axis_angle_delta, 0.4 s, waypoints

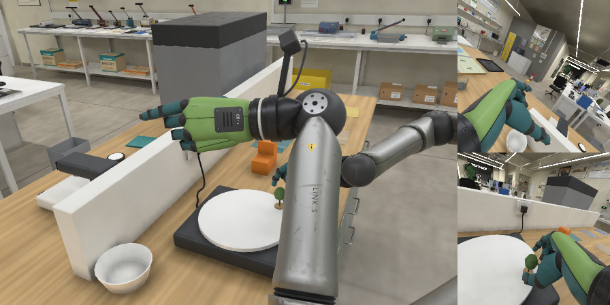R 582 145 1011, 42 36 -84, 90 -28 33, 34, tips 15 13 124, 16 81 125, 6 44 74, -10 40 66, -22 39 60. L 523 455 1325, 94 -1 -34, -9 -97 -21, 72, tips 15 12 123, 15 -105 124, 6 -44 75, -10 -40 66, -22 -39 60. Camera 60 713 1523, 71 -54 -46, -62 -78 -4

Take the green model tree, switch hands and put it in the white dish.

right position: -0.1 -0.1 0.1; gripper: 1.4; thumb: 0.0 1.5 0.0; index: 0.0 -1.4 0.0; middle: 0.0 0.0 -0.1; ring: 0.0 0.0 0.0; little: 0.0 0.0 -0.1
left position: 0.0 0.0 0.0; gripper: 7.1; thumb: 0.0 0.0 0.0; index: 0.0 0.0 0.0; middle: 0.0 0.1 0.0; ring: 0.0 0.0 0.0; little: 0.0 0.0 0.0
